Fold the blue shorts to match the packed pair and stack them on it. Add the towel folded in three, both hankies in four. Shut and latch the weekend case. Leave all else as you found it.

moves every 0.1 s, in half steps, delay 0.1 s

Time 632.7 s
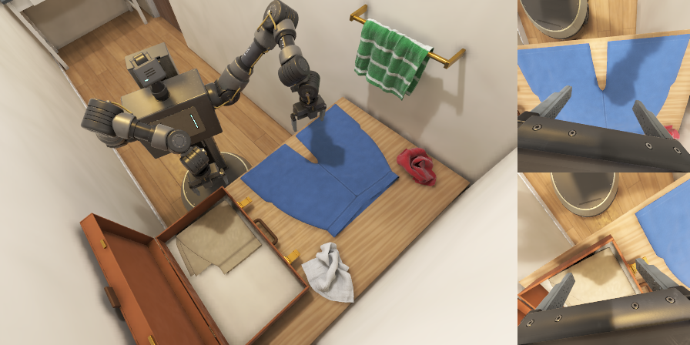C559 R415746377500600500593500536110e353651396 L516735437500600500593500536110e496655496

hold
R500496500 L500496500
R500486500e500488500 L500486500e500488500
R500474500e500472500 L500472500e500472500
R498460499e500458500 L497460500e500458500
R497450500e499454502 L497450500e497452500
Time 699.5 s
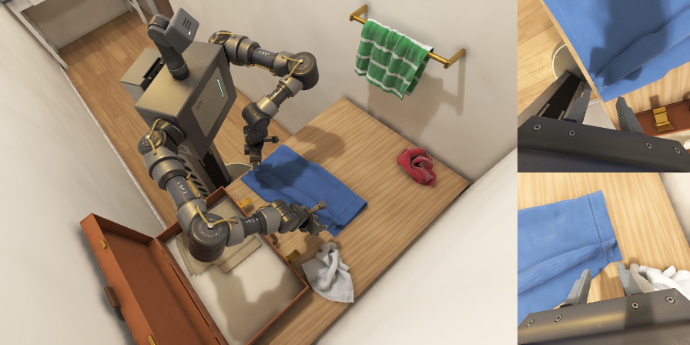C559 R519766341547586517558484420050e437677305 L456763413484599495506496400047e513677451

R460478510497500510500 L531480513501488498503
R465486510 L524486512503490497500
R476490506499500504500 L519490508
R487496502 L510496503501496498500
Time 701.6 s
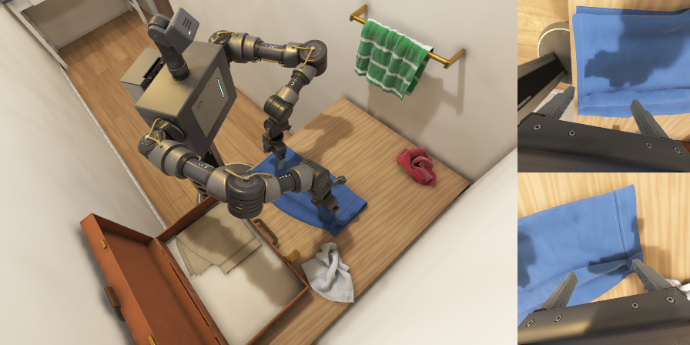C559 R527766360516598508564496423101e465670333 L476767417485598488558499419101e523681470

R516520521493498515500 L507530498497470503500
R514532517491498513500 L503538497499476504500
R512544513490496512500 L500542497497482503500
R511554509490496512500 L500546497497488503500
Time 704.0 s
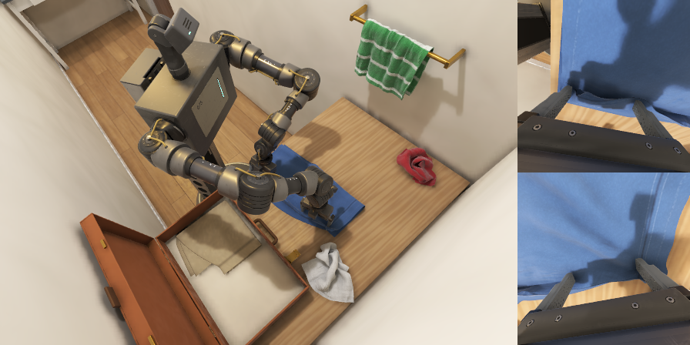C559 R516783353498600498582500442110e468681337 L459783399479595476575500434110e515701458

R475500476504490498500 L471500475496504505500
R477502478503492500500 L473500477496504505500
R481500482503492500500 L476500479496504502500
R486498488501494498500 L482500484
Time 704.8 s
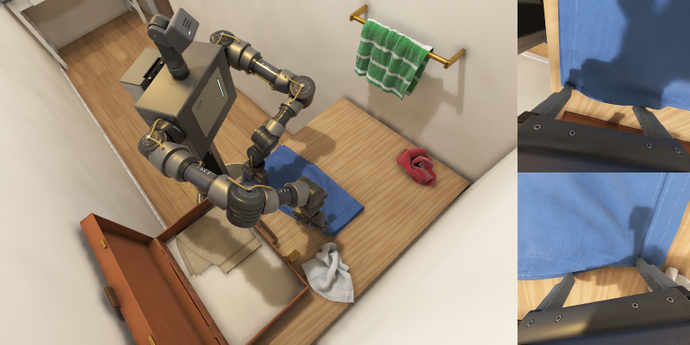C559 R510783346500600500587500450110e462679328 L450783392474593473572500431110e511703452

hold
hold
R498488499501502498497 L496488499500500500497
R498474499503504497490 L495476496500500500490
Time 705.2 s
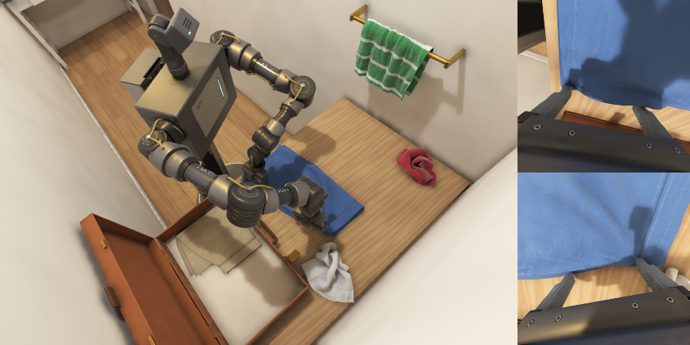C559 R510783346500600500587500451110e462679328 L450783392474593473572500431110e511704452

R495458496503504497500 L495458496
R491450495504506495495 L497448497501500498492
R488444495505508494500 L507440504504502495500
R482446493508512494495 L519440511506504492495
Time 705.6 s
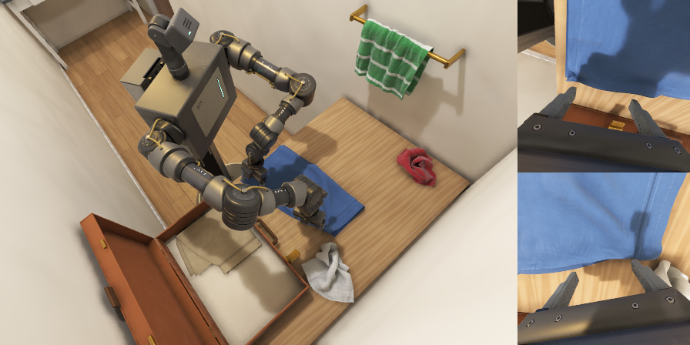C559 R509776346502600502586499448095e459674325 L450776391474593473572500431095e511699451

R478450492508512494500 L537440521508506491500
R474456491508514494495 L553440530509506492495
R470462493506512492500 L568448537509504492500
R468466494508512494495 L577456539511504491495e527438539
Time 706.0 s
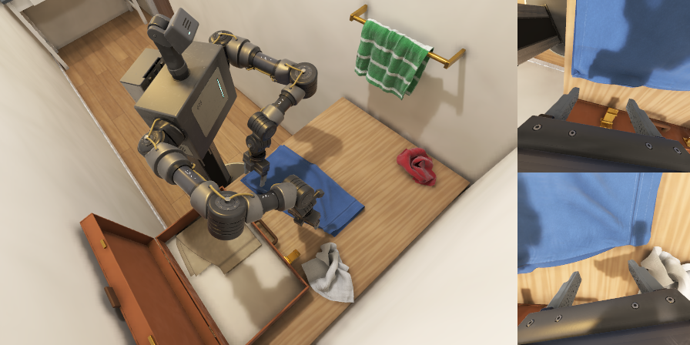C559 R505766344507600506581498441085e450668317 L456764395478595478570500429085e513686452

R467474496508512494500 L577468539509506489500e522448539
R467482498508514494496 L574480537508506491500e520460541
R467492501508512494500 L571492534508504494500
R471492504507510495496 L571496531505504497496
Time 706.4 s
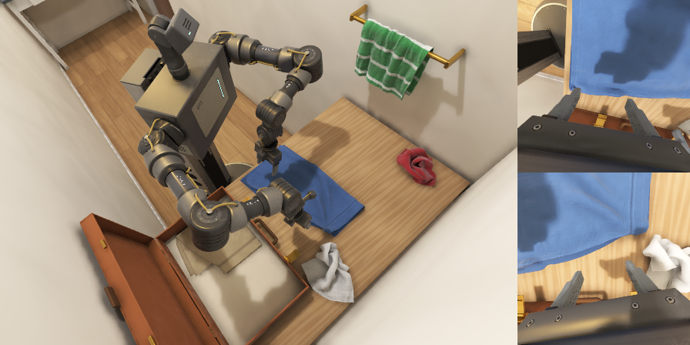C559 R498761343513599510575497434076e440667309 L471757402484597485568499426080e518676460

R469498508505508497500 L569500530503504497500
R470498511507510495496 L571500531503504497500
R467498514508510496500 L573500531503504497500
R464498514508510496496e467502480 L575500529503504497496
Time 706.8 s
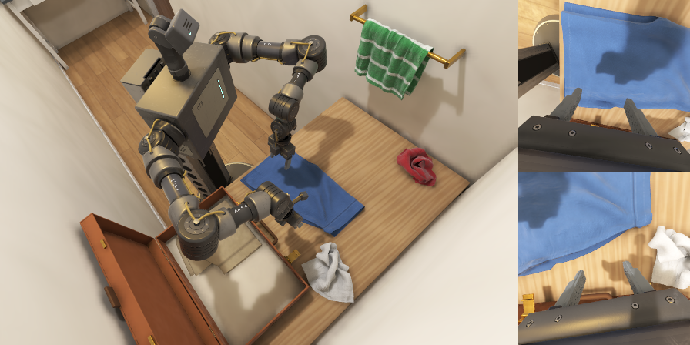C559 R492760345518598513571497429068e433668304 L485757408486598488566500424076e522674469

R463498516507508495500 L578500529503504497500
R465498520507508495497 L578500529503504497500
R466500521505508497500 L570502528503502497500
R470498519505508497500 L564500523501502496500
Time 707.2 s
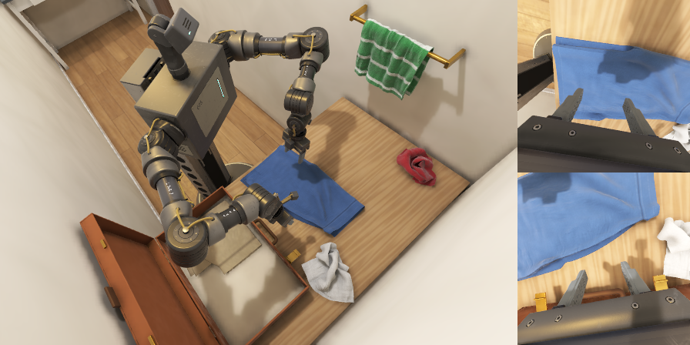C559 R485760348522596517566499425061e426669300 L500757414487599490563501423072e525672477

R479498516504506498500 L548500517501502496500
R482498511504504498500 L535500514501502498497
L518500507
hold
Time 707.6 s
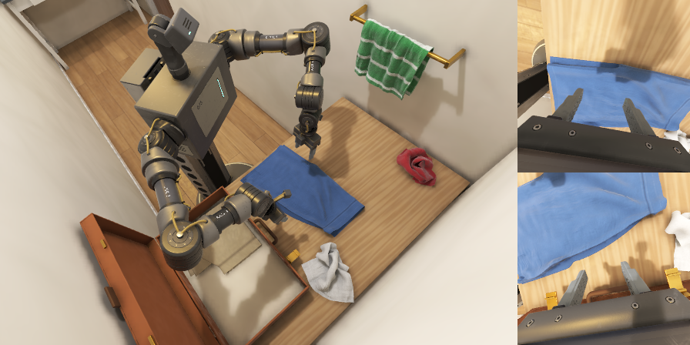C559 R480759351524595519562500422061e423670299 L511757418489599491562500422072e527671482

R502500501
hold
hold
hold
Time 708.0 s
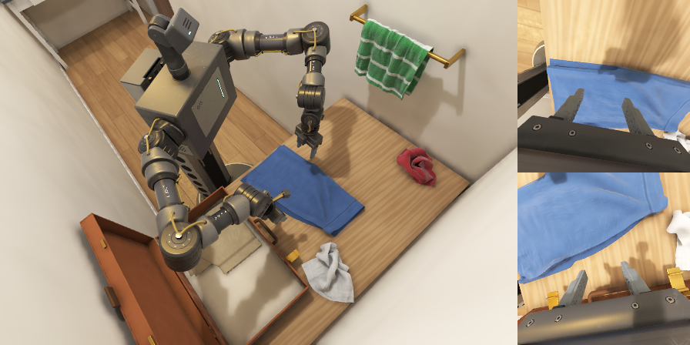C559 R480759351524595519562500422061e423670298 L512757418489599491562500422069e527671482

hold
R495502509499498502500 L504502498501500498500
R492504519497498503500 L507506495
R489506535496496505500 L511512493503500497500
R487510544495494506500 L515518492503500497497
R484516550492490509500 L516524490503500497500
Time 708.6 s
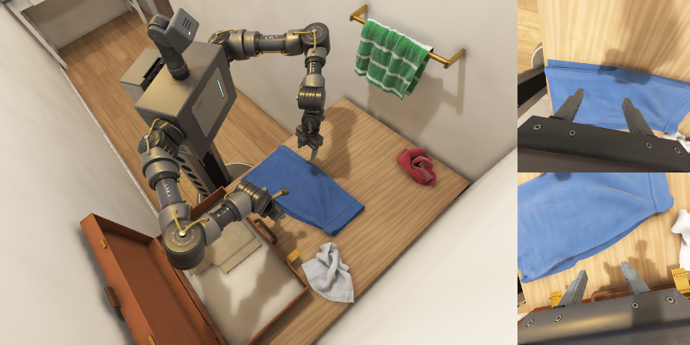C559 R479760355522596518563500423061e426670300 L513758417490599492562500422069e526672481

R483522551491490511500 L518528489501500496500
R481528550491490511500e567500541 L518532489502500494500
R484530544491490508500e563506543 L516534490
R486532538491490508500e559510542 L513538490503500497500
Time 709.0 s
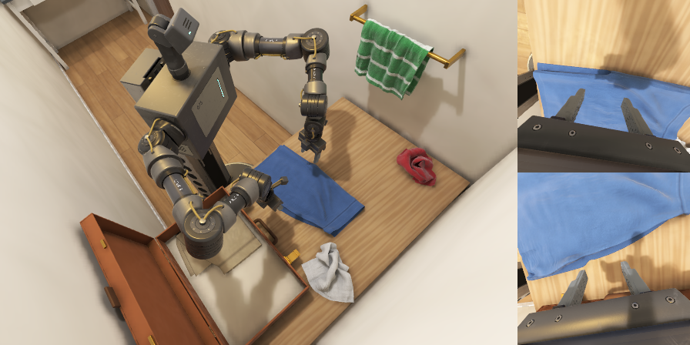C559 R476764365515598514568500427061e438670307 L516763415492600494562500422066e525675477

R488536532494492508500e548520536 L514540493503500497500
R491542526496494505500e538530530 L511542493503500497500
R493546520e526536519 L508546496
R494548516e518536513 L507544495
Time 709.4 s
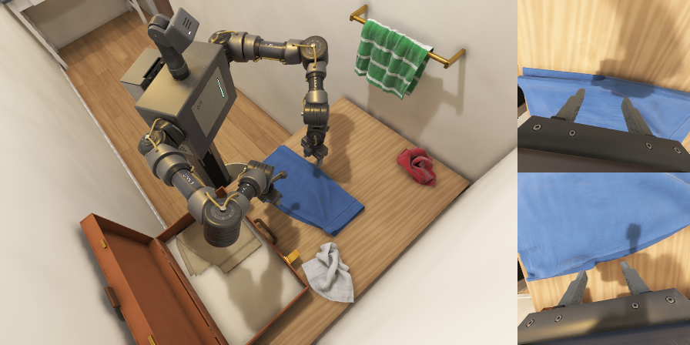C559 R473771371510599510572500431061e448673314 L519771413494600496562500421066e524680473

R497546513e515540510 L505542497
R498536509 L504534498
R499528504 L501524498
R499514502 L501512498
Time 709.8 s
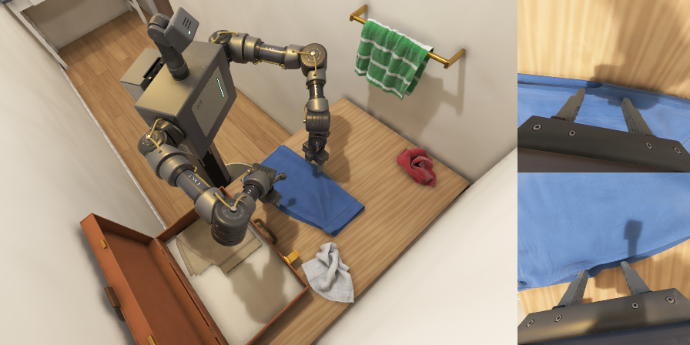C559 R473780374510599510572500431061e451681316 L520780413494600496562500422066e524685471

hold
R500500500500500500497
R500500500500500500496
R500500500500500500509
hold
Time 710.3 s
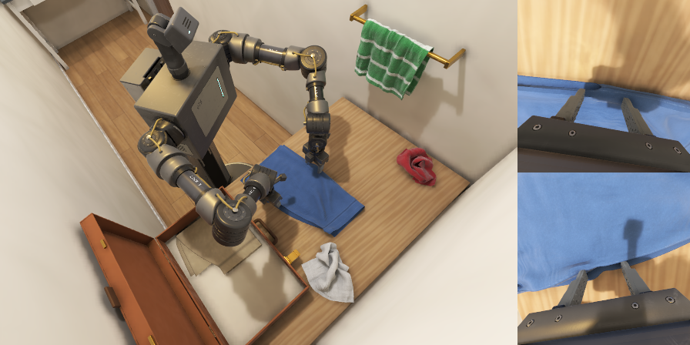C559 R473782374510599510573500431061e452682316 L520781412494600496562500422066e523686471

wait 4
R500504500 L500506500
R498512499 L500514500
R496516499 L500516500
R498512499 L500512500
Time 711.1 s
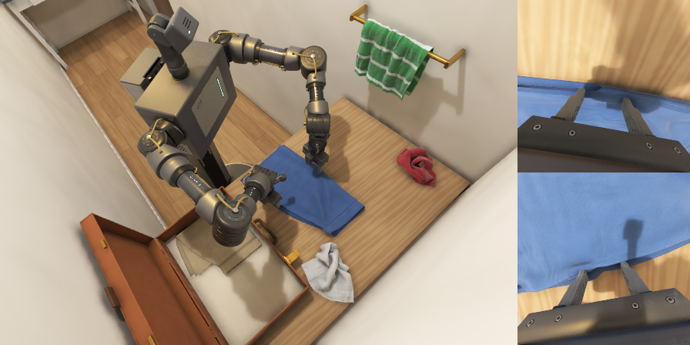C559 R473783374510599510573500431060e451683316 L520782412494600496562500422066e523687470

R500506500 L500508500500500500497
R502504501 L499508502500500500496
R500504503 L500506500500500500509
R499506502 L500506500
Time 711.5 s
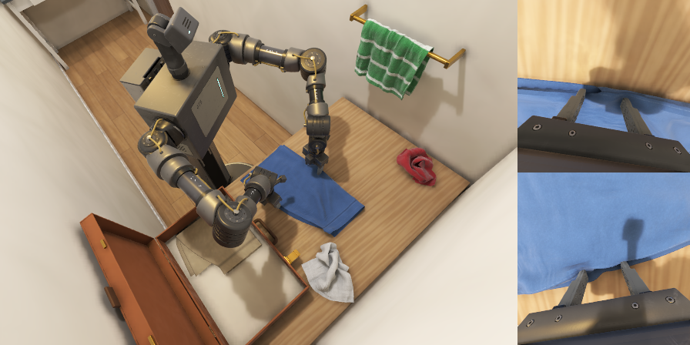C559 R472785374510599510573500431060e451685316 L520785412494600496562500422062e523688470

R500506500 L498506499
R500506500 L498506499
R500506500500500500491 L498506499500500500490
L500506500500500500490
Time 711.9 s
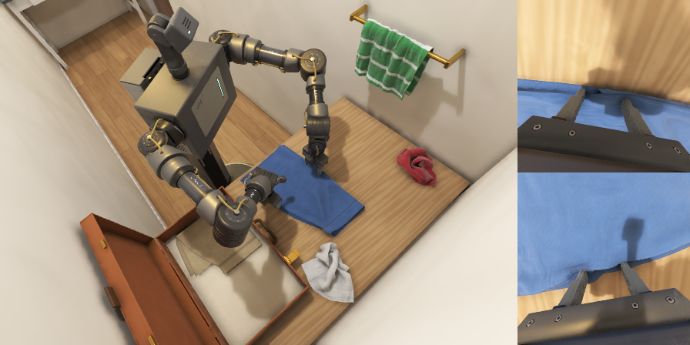C559 R472786374510599510573500431060e451686317 L520785412494600496562500422065e523689470

L500506500500500500490
hold
L499506502
R503506500
R503506500500500500493 L499506502502500501493
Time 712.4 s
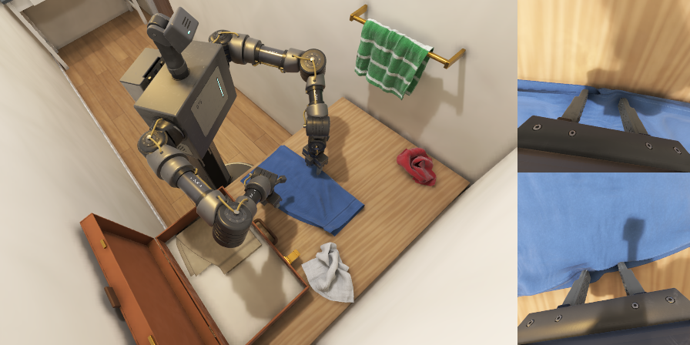C559 R472786375510599511573500431051e451686316 L520786412495600495562499422055e523689470

hold
hold
L499508502
R503504497498500499492 L499508502500500503490
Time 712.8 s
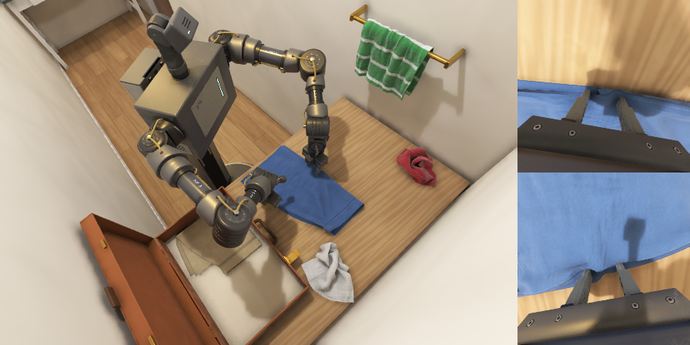C559 R472786375509599511573501431045e451686316 L520786412495600495562499422049e523689470

L499506502500500503490
R501506498
L499508502
R501506498497500500492 L499508502502500501493
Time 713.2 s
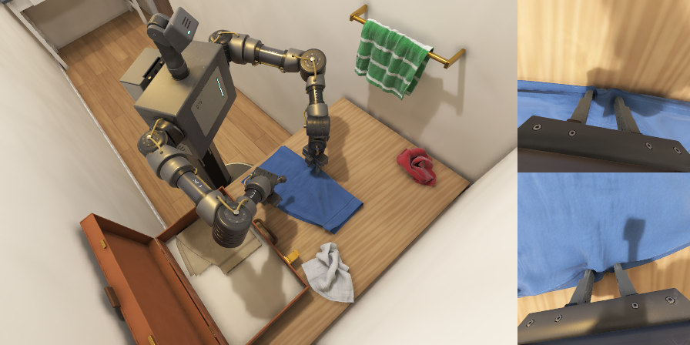C559 R472786375510599511573501431037e451686316 L520786412495600495562499422039e523690470

hold
L499508502502500501493
hold
hold
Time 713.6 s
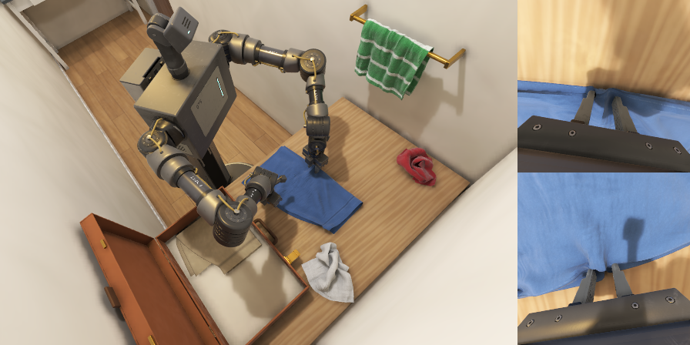C559 R472786375509599510573500431029e452686317 L520786412495600495562499422033e523690470

L497506503
R501506496500502500492 L497506503502500501490
L499508502502500501490
hold
R501506498
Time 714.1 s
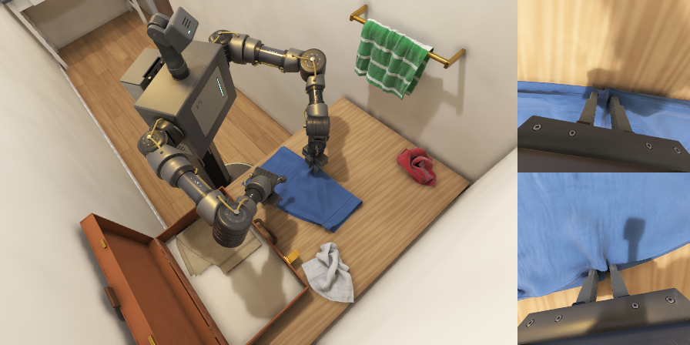C559 R472786375509599511572501431022e451686316 L520786412495600495562499422023e523690470

R501506498498500499492 L499508502502500501493
hold
hold
R500506497499500502500
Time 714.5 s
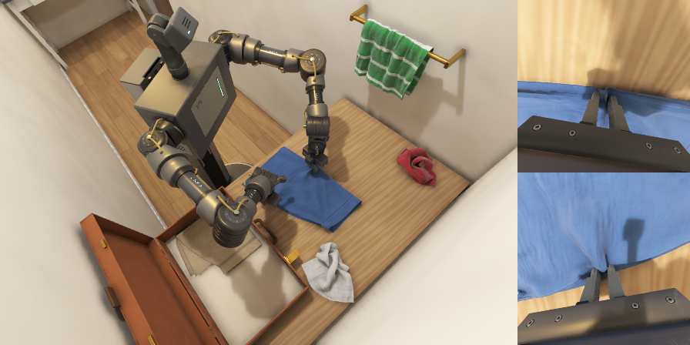C559 R472786375510599511572500431015e451686316 L520786412495600495562499422017e523690470

R500506497499500502494 L499506504502500501491
hold
L499510504
hold
R501506498499500502495 L500508503502500501494
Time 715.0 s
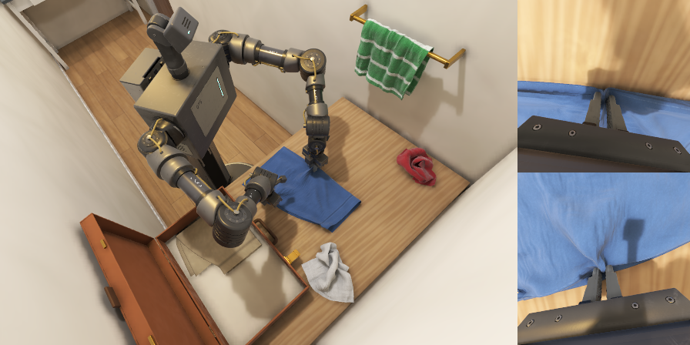C559 R472786375510599510572500431009e451686316 L520785412495600495562499422012e523689470

R501506498499500502495
L499510504502500501495
L499510504502500501495
L500508506
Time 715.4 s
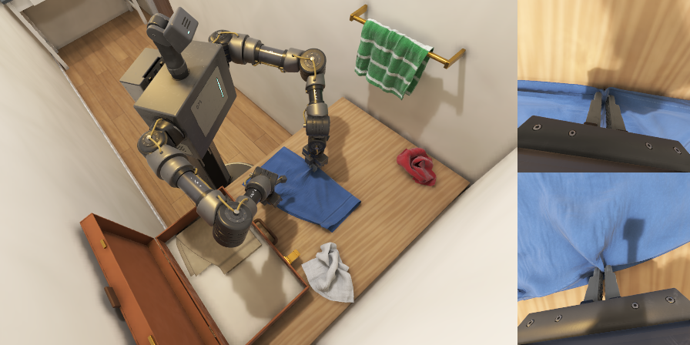C559 R473786375510599510572500431006e452686317 L520785412495600494562499422008e523689470

hold
R498506499 L502508504
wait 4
R500508500
hold
hold
R498504499 L502504504
R498496499e500494500 L502496504e500492497
R500480500e500480500 L502482504e498478499
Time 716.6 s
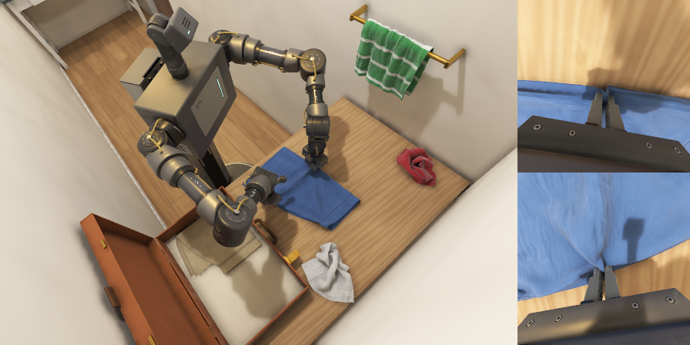C559 R472786375510599510572500431006e452686317 L520785412495600495562499422008e523689470

R500462500e500462500 L502464504e498462499
R500448500e500448500 L500448503e498450499
R498440499e500440500 L499440502e501442498
R500440500e498442499 L499440502e500444500
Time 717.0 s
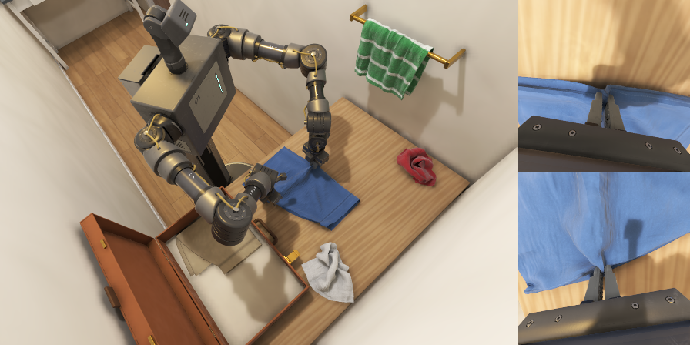C559 R473780374509599510572500431006e452679317 L520779412494600495562500422008e523683470

R500446500e498448499 L499446502e500450500
R499452502e500452500 L500450500e498452499
R499452502e500450500 L500450500e500450497
R499452502e500450500 L500450500e500450497
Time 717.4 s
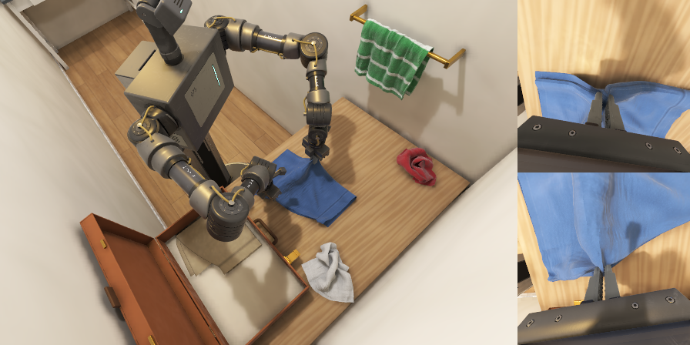C559 R473768374509599510572500431006e452668317 L520768412495600495562500422008e523672471

R500452500e498450499 L500452500e498452499
R498450499e498450499 L500452500e498452499
R498450499e498450499 L500452500e500450500
R499454502e500454500 L500452500e500452500
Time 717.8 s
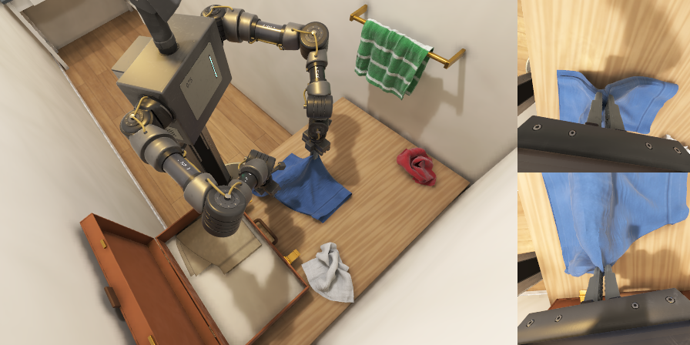C559 R473758374509599510572500431006e452658317 L520758412494600495562500422008e523662470

R499462502e500460500 L499460502e498458499
R500474500e500470500 L500472503e500468497
R500488500
hold
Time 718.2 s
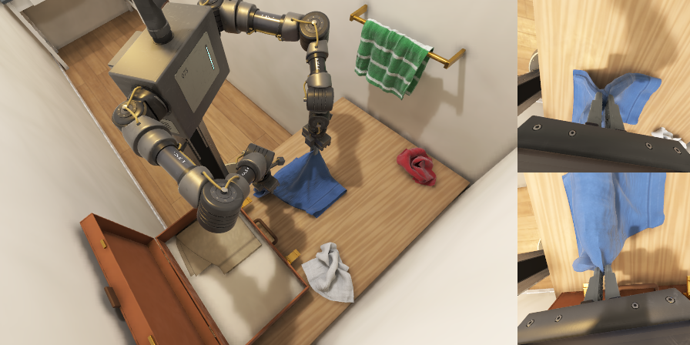C559 R472751375509599510572500431006e452650317 L520750412495600495562500422008e523654470

hold
hold
hold
hold
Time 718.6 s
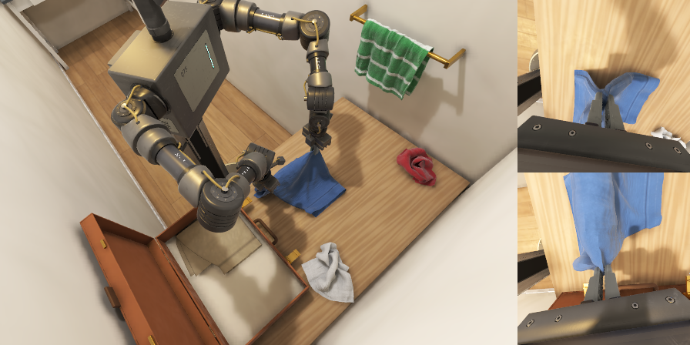C559 R473751374509599510572500431006e452650317 L520750412494600495562500422008e523653470

hold
hold
R500488500498498499500 L500488500
R501474498497498497500 L499476502498498499500
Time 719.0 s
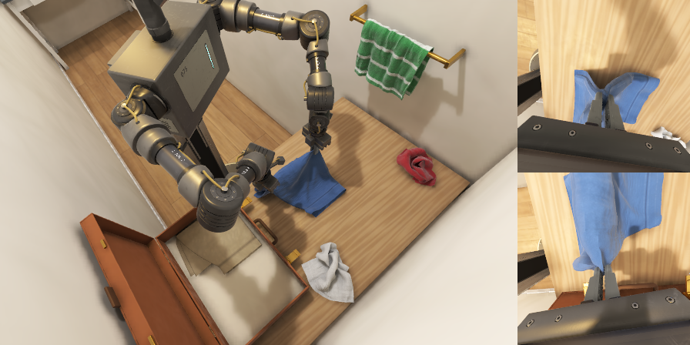C559 R473750374509599510572500431006e452650317 L520750412494600495562500422008e523653470

R501458498495498496500 L499460502496496499500
R503448500495500496500 L499448504496496499500
R508436499494500495500 L500436506494494498500
R514430496494498495500 L501432508494492498500
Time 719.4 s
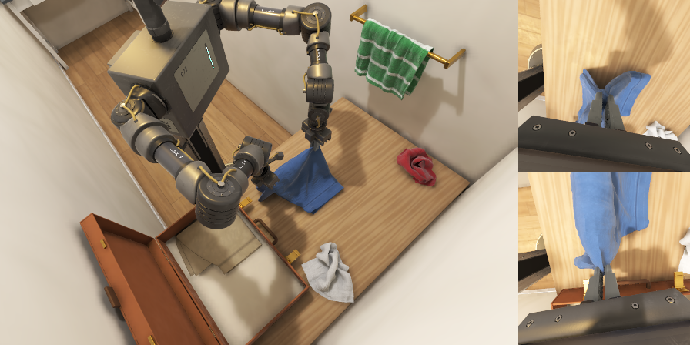C559 R473742374512599507572496431006e452644317 L520741413495600493564497423008e524649473

R517428496492498494500 L502432507493492499500
R520432496492498494500e504434517 L505436507493492499500
R522436495490492494500e506434521 L506438508493490499500
R526440494488488495500e504440520 L511438509493486499500
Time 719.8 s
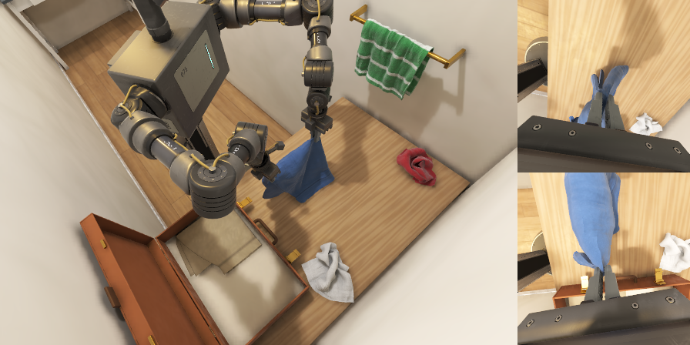C559 R477728373516599503573490433006e453632319 L521728414497599487569493428008e526642480

R535442493487484494500e505444522 L514442512492482501500
R545442491485482493500 L517442511490480499500
R553446490485480493500 L520448517490480499500
R559446490485480493500 L523446517490478499500
